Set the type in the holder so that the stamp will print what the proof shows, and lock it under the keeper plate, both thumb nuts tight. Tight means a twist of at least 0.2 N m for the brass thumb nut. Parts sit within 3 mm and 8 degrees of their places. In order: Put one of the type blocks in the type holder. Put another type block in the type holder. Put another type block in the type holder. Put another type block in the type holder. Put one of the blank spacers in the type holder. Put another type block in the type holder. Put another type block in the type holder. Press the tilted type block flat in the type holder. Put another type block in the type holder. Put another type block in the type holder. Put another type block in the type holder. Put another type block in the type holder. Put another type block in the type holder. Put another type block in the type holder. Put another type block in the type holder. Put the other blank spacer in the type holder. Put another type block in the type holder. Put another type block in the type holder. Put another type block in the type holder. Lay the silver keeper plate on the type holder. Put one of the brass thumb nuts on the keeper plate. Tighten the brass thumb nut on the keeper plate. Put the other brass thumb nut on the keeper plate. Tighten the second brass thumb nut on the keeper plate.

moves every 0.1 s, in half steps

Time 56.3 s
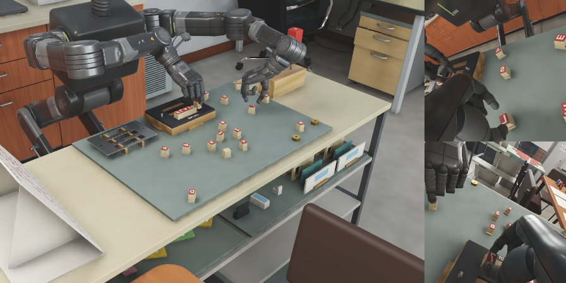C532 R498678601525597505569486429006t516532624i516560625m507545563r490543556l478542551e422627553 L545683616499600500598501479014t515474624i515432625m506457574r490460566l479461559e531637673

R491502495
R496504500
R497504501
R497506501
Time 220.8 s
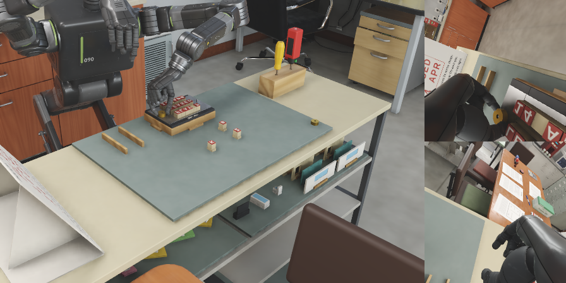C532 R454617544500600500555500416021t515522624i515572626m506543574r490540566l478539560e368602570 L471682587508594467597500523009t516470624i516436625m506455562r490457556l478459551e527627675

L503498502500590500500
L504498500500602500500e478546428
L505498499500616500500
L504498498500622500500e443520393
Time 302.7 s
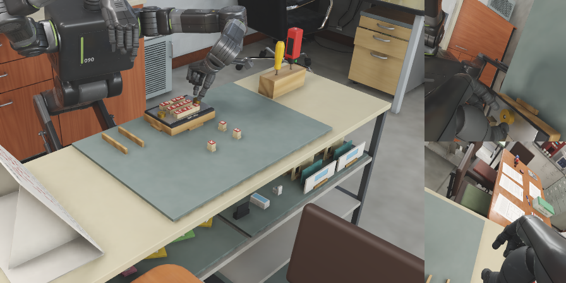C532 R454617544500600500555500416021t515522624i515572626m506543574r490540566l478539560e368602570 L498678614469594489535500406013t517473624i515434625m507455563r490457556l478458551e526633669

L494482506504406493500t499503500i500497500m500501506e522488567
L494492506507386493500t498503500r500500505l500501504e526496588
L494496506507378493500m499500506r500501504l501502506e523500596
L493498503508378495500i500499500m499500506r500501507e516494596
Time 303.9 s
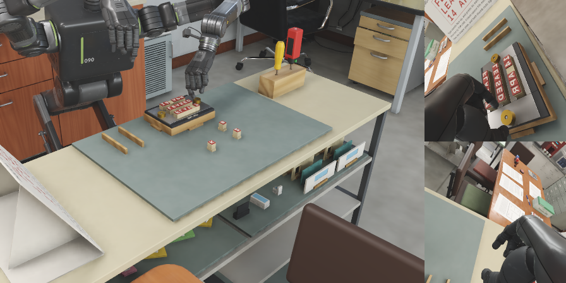C532 R454618544500600500555500416021t515522624i515572626m506543574r490540566l478539560e369602570 L498677613512599494548500588018t515476624i515430625m506457574r490459566l478461559e530625710

L496496500503414507500e496482495
L498496499500414507500e500496484
L501498498500412507500
L501498498498406508500
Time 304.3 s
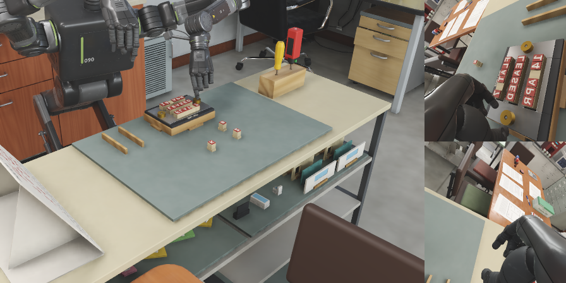C532 R454617544500600500555500416021t515522624i515572626m506543574r490540566l478539560e369602570 L498677614509600501490500599018t515476624i515430625m506457574r490459566l478461559e529622708

L498496499498400508500
L497496501498392508500
L499498502496384507500
L499500502494380506500e467452393
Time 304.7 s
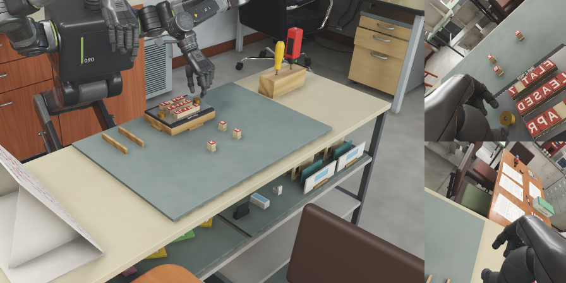C532 R454618544500600500555500416021t515522624i515572626m506543574r490540566l478539560e369602570 L498677614501600501424500565018t515476624i515430625m506457574r490459566l478461559e527615694

L498504503495378504500
L498510503497396501500e461468403
L496518502500426500500
L498522503501456498500
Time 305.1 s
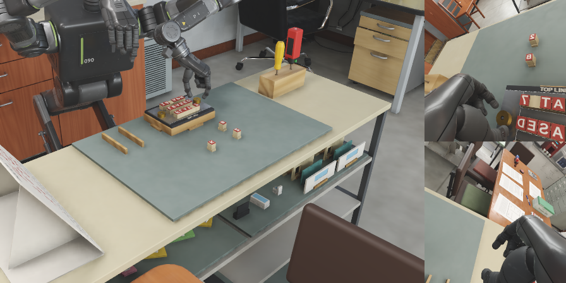C532 R454618544500600500555500416021t515522624i515572626m506543574r490540566l478539560e369602570 L498680614500600499400500507018t515476624i515430625m506457574r490459566l478461559e520609676

L498518503
L499512502
L499504502
hold
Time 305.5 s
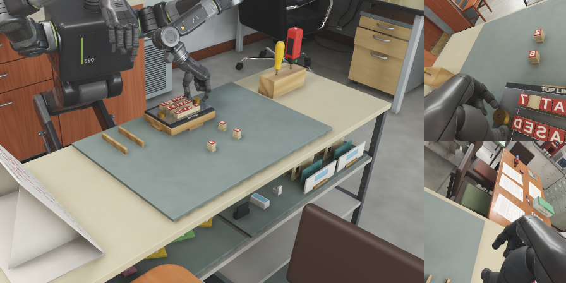C532 R454617544500600500555500416021t515522624i515572626m506543574r490540566l478539560e369602570 L498682614500600500400500503018t515476624i515430625m506457574r490459566l478461559e520610673

hold
Lt500497500i500502500
Lt500495500i500503500
L497498501500502500500i500503500
Lt499496500i499503500
L499496502500502500500t499501500i499504500
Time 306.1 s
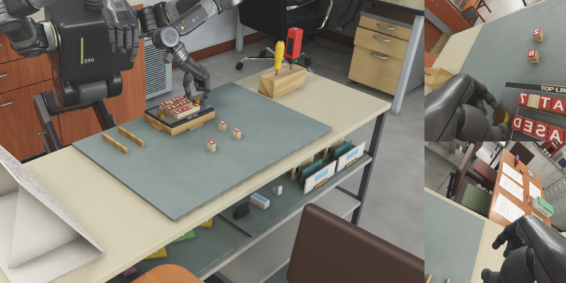C532 R454617544500600500555500416021t515522624i515572626m506543574r490540566l478539560e369602570 L498682614500600500400500504012t515472624i515433625m506457574r490459566l478461559e520610673

L499496502500502500500i500504500
L499498502500504500500i500502500
L499498502500504500500t501487497i502511497m500500499r500500499l501500499
L499498502500504500500t502478493i503519493m500500497r500500497l501500497
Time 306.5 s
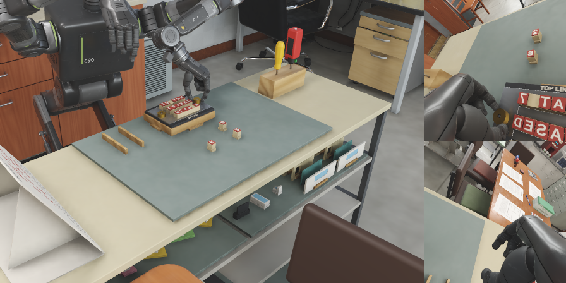C532 R454618544500600500555500416021t515522624i515572626m506543574r490540566l478539560e369602570 L498682614500600500400500506011t515472624i515435625m506457574r490459566l479461559e520610673

L497498501500504500500t501483495i502515495
Lt501483495i502515495m500500497r500500497
Li503516495m500500497r500500497l500500498
Lt502481494i503518494m500500497l500500498
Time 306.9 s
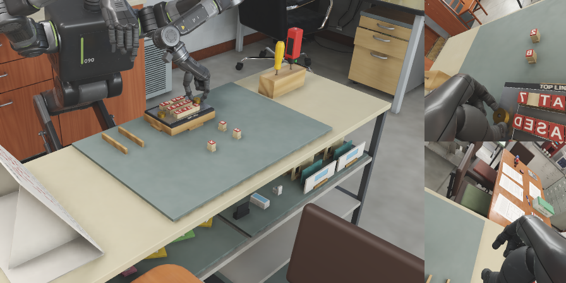C532 R454617544500600500555500416021t515522624i515572626m506543574r490540566l478539560e369602570 L498682614500600500400500507009t515471624i515436625m506456570r490460562l479460556e520610674

Lt502477492i504521492m500500497r500500497l500499498
Lt502474490i504525490m500500497r500499497l501499498
L500496500500510500500t503469487i505529487m500500497l500499498
L500496500500526500500t504466485i506532484m500500497r500499497l500499498
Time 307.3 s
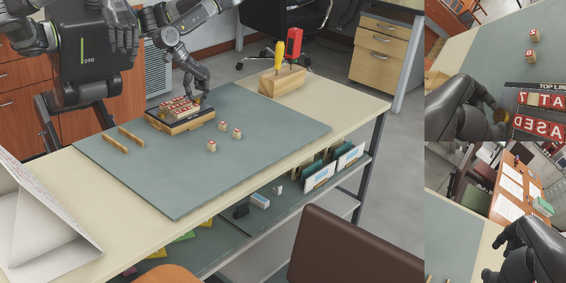C532 R454617544500600500555500416021t515522624i515572626m506543574r490540566l478539560e369602570 L498682614500600500400500508009t515470624i515436625m506456566r490459559l479459553e521610674

L500496500498538499500l500499498
L497496498497542501500i506533484m500499498r500499498e515506537
L495496497499544502500
L495496497500544500500
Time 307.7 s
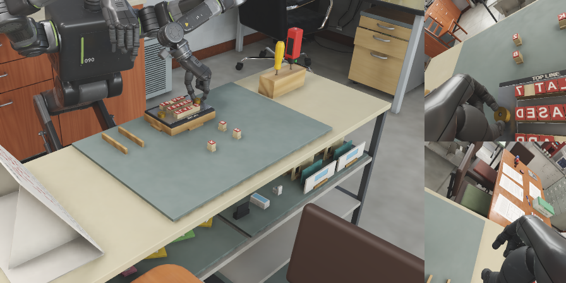C532 R454617545500600500555500416021t515522624i515572626m506543574r490540566l478539560e369602570 L499682614500600500406500535006t513467623i515437625m507456563r490458556l478458551e524612681

L495496497498544499500
L495496497498544499500
L493496496499546502500e514516546
L494496494499546502500e512516545
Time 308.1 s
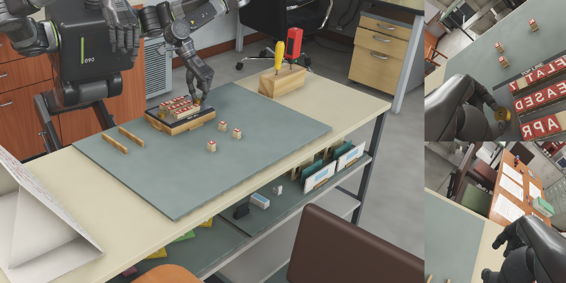C532 R454618545500600500555500416021t515522624i515572626m506543574r490540566l478539560e369602570 L499682615500600500421500561006t515467623i515436625m507455563r490458556l478458551e527615690

L493496496497540501500t504469486i506532485r499499499
L496498500500498500500
L496498500
hold
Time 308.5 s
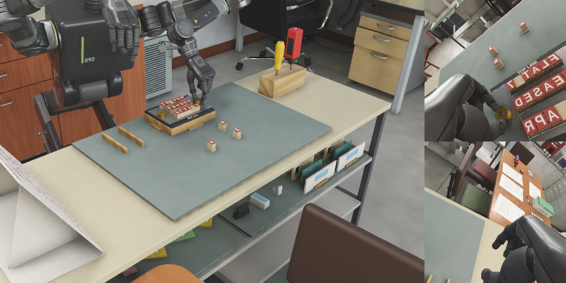C532 R454617544500600500555500416021t515522624i515572626m506543574r490540566l478539560e368602570 L499682615500600501425500566006t516467623i515437625m507455563r489457556l478458551e527616692

hold
hold
L491496495498522499500
L487496490498538499500
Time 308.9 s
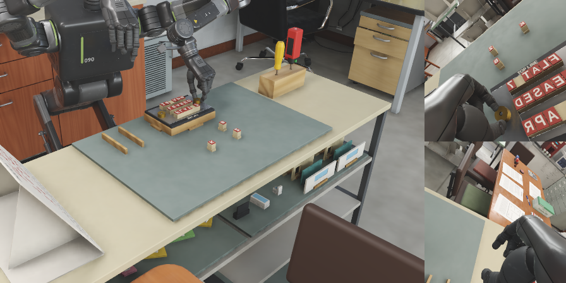C532 R454617544500600500555500416021t515522624i515572626m506543574r490540566l478539560e369602570 L499682615500600501427500569006t516467623i515436625m507455563r489457556l478458551e528617693

L487496490497532501500
hold
hold
hold
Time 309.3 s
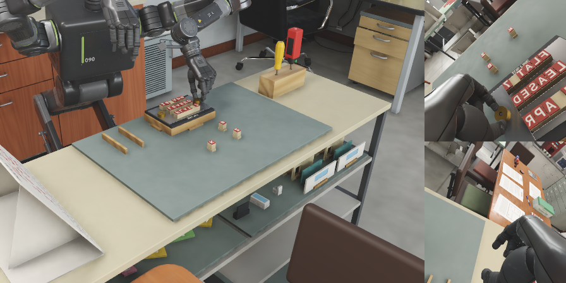C532 R455617545500600500555500416021t515522624i515572626m506543574r490540566l478539560e368602570 L499682614500600500436500577007t517468623i515436625m507455563r489457556l478458551e528618697

hold
L496498500500500500500
hold
hold
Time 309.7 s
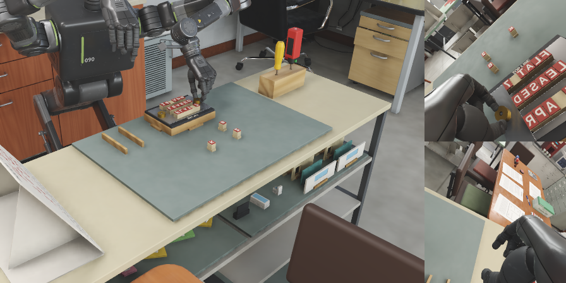C532 R454617544500600500555500416021t515522624i515572626m506543574r490540566l478539560e368602570 L499682615500600501436500577006t517468623i515437625m507455563r489457556l478458551e528619697

hold
L497498501500500500500
hold
hold
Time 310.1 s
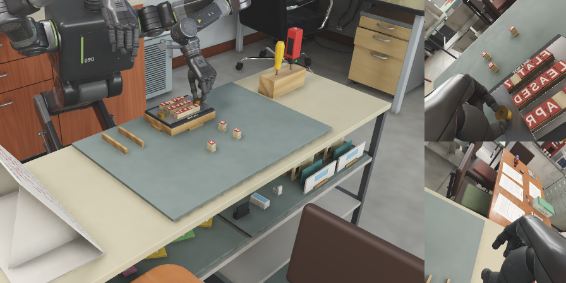C532 R454618544500600500555500416021t515522624i515572626m506543574r490540566l478539560e368602570 L500682615501600501435500576006t517467623i515437625m507455563r489457556l478458551e528619697

hold
L497498501500500500500
hold
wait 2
L490496494497504501500t501474489i505525489
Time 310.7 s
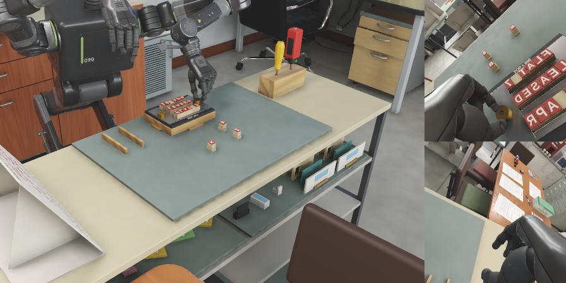C532 R454617544500600500555500416021t515522624i515572626m506543574r490540566l478539560e369602570 L500682615501600501435500576005t517467623i515438625m507456563r489457556l478458551e529619697

L485496491497506501500t500490497i501510497
L485494491t500501500i500499500
L486490492499502502500t501501500
L488478493499496502500t501501500i501500500
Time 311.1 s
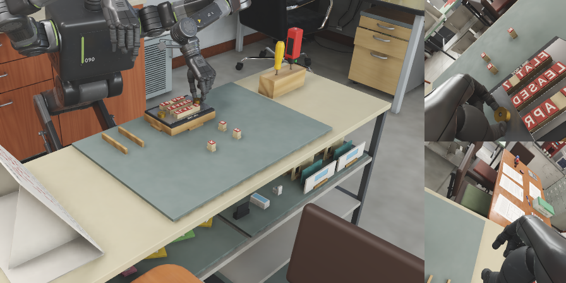C532 R455617545500600500555500416021t515522624i515572626m506543574r490540566l478539560e369602570 L499682614500600500436500577010t516470624i515434625m507455563r489457556l478458551e528618696

L494468499500490500500t502501500i501500500
L498474503500490500500t501505500i500496500m500500501r500500501l500500501
Lt499507500m500501505r500500503l501502503
L499496502m500500506r500501503l501502505
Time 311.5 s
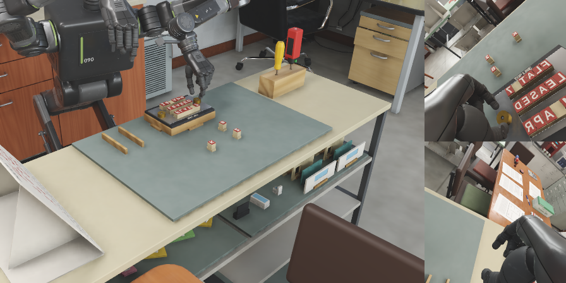C532 R454617544500600500555500416021t515522624i515572626m506543574r490540566l478539560e368602570 L498678613500600500432500574015t517474624i515432625m507456565r490458557l478459552e528616695

Li500498500m500500506r500502506l500501503
Lm500500506r500501504l500500502
Lt499501501m500501504r500499504l500500502
Lm500500503r500500502
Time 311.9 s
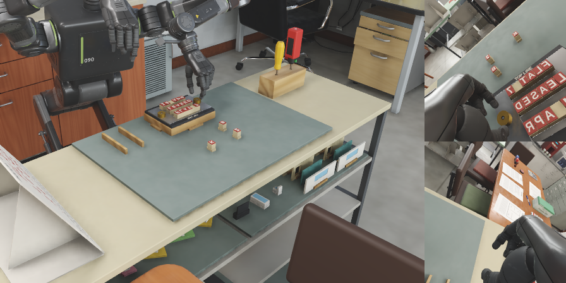C532 R454617544500600500555500416021t515522624i515572626m506543574r490540566l478539560e369602570 L498678613499600500432500574019t516477624i515429625m507457572r490459563l478460556e528616696

L497498501r500500502l500500502
hold
Lr500500501l500500502
Lm500500501r500501501l501500501
hold
Lr500501501l501501501
L500496500t500497499i500501500
L503494499t500492498i500505499m500500499r500500499l500500499
